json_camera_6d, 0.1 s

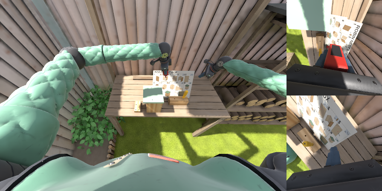R 513 -173 860, -24 26 93, 45 -82 35, 0. L 177 -197 756, 27 34 90, 7 -94 34, 42. Base. Head 0 52. Camera 1642, 0 -61 -79
{"right": {"position": [0.513, -0.173, 0.860], "rotation": [-0.859, -0.506, -0.080, 0.452, -0.822, 0.346], "gripper": 0.000}, "left": {"position": [0.177, -0.197, 0.756], "rotation": [-0.959, 0.033, 0.280, 0.067, -0.939, 0.338], "gripper": 0.042}, "base": [0.000, 0.000, 0.000], "head": [0.000, 0.905]}

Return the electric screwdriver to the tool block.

{"right": {"position": [0.513, -0.173, 0.860], "rotation": [-0.859, -0.506, -0.080, 0.452, -0.822, 0.347], "gripper": 0.000}, "left": {"position": [0.228, -0.181, 0.771], "rotation": [-0.948, 0.026, 0.317, 0.072, -0.953, 0.295], "gripper": 0.033}, "base": [0.000, 0.000, 0.000], "head": [0.000, 0.905]}
